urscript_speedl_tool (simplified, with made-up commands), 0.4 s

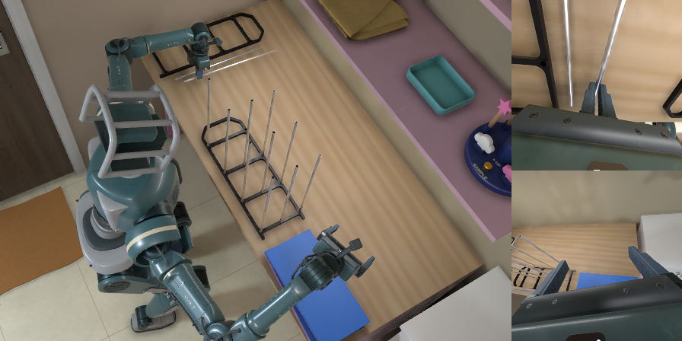R 356 1281 516, 58 57 58, 71 0 -71, 110. L -85 1680 1370, -3 99 -11, 39 -9 -92, 7. Base. Camera 1728, 7 87 49, 100 -8 0

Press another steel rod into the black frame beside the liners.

right: speedl(in_tool([0.000, 0.000, 0.000, 0.00, 0.00, 0.00]), a=5)
right: rq_move(0)
left: speedl(in_tool([0.129, 0.203, -0.060, -0.58, 0.63, 0.82]), a=5)
left: rq_move(255)
set_base([0.000, 0.000, 0.000])
